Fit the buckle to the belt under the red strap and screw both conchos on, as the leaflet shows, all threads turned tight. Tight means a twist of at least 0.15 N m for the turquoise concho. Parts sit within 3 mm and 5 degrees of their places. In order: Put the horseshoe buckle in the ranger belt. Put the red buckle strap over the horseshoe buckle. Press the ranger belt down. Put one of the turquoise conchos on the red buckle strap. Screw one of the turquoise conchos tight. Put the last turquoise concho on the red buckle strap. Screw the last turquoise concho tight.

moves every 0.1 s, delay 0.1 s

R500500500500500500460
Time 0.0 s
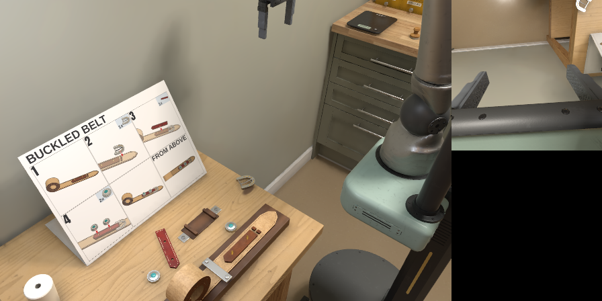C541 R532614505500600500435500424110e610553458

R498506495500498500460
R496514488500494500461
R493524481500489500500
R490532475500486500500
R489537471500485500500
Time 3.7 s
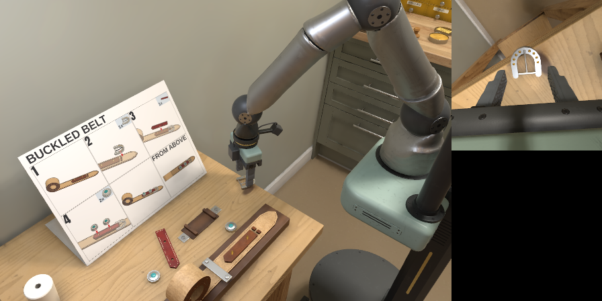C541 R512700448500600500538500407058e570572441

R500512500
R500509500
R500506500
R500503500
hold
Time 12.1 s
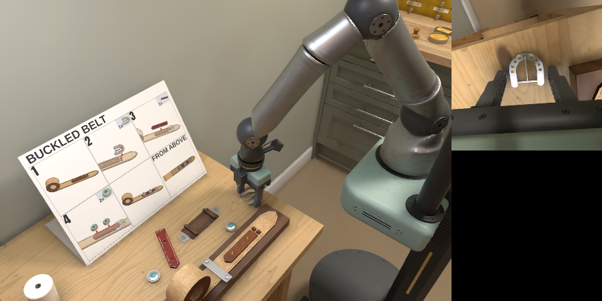C541 R515705434500600500563500422058e569574436

R500500500500500500460
R500500500500500500460
R500500500500500500490
R500500500500500500490
R500500500500500500490
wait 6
R500493500
R500485498
R501477491500498500500
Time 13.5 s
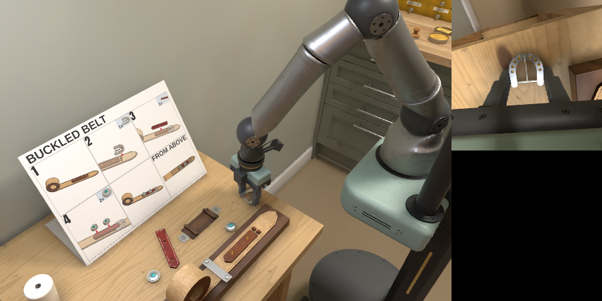C541 R514704434500600500563500422045e569573436

R502474481500496500500
R503476470500495500500
R504480462500494500500
R504486457500494500500
R505491456500495500500
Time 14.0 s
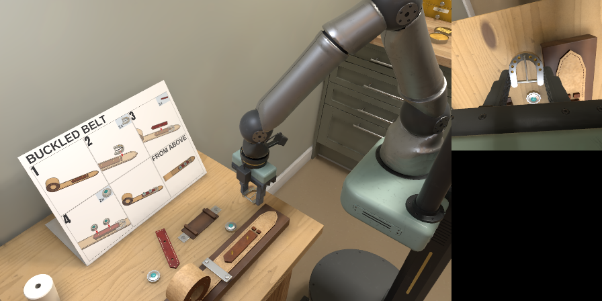C541 R516692421500600500569500427045e578568433

R504499459500495500500
R503505466500495500500e499507482
R502510478500496500500
R502512489
R500508496499499500500
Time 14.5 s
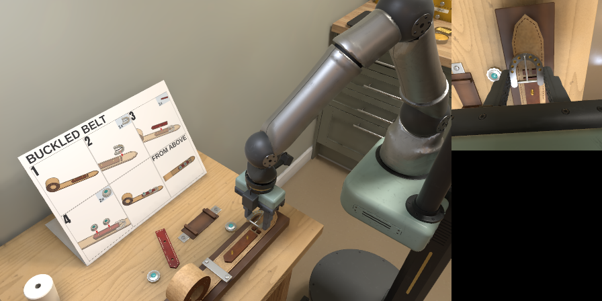C541 R518692401500600501575500434045e579571424

hold
hold
hold
R500502500
R501505500
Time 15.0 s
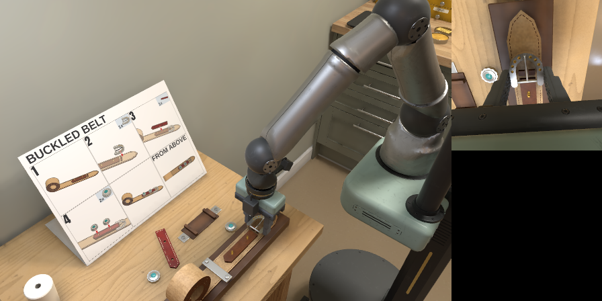C541 R518694400500600500576500435045e578571424

R501505500
R500505501
R499505501
R500505500
hold
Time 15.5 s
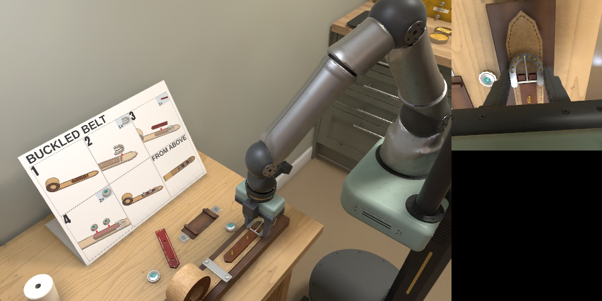C541 R518697400500600500576500435045e577573423

hold
R500501500
hold
R500501500500501500510
hold
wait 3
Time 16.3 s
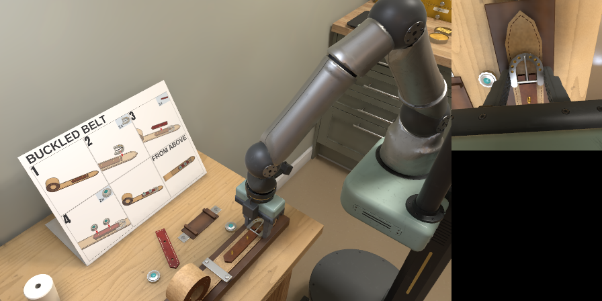C541 R518697400500600500575500434045e576573423

hold
R500499500
R500491500
R498484500500500500482
R487481498
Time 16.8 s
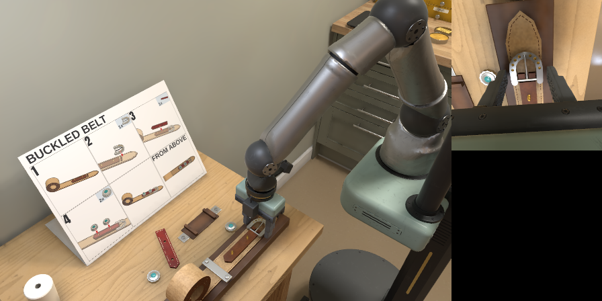C541 R518695400500600500575500434054e577572423

R474483495500498500500
R464491494500491500500
R459498493500482500500
R457502492500469500500
R458504492500458500500e470525503
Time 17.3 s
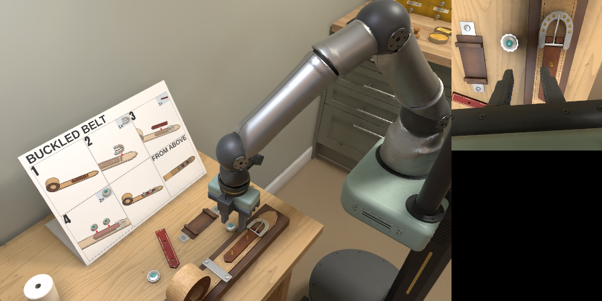C541 R501689397500600500588500452037e571576424

R459505493500453500500e470527504
R460507493500453501500e470530506
R459508493500458501500e471533505
R459509493500466500500e471538502
R462510493499481500500
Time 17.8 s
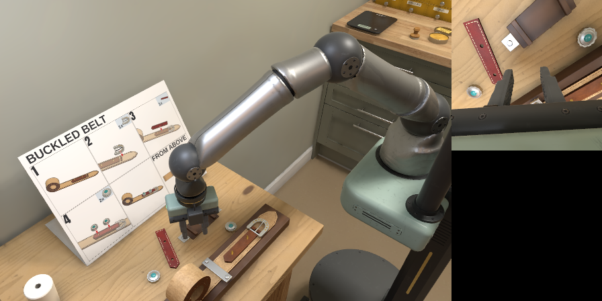C541 R478692393500600501594499533037e554593426

R466510494499494501500
R475509495
R485509497
R493505499
hold
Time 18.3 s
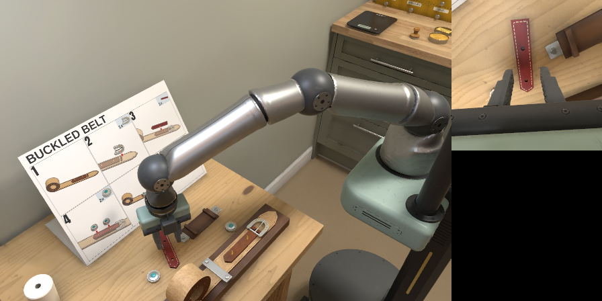C541 R464698390500600500590500543037e543612425

hold
hold
R499508499
R499515499
R500516499
